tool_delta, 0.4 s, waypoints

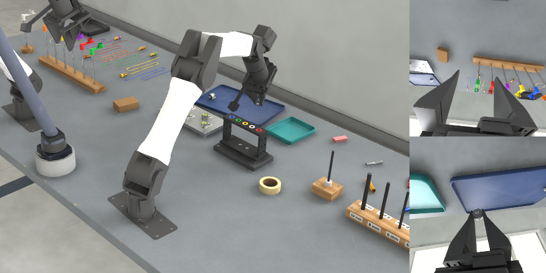R 183 830 1613, 28 81 52, -87 -1 49, 19. L -407 696 1705, 25 95 20, -64 1 77, 75. Camera 885, 1 51 86, 100 -3 0

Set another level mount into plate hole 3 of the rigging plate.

R513544448479500451498 L500500500
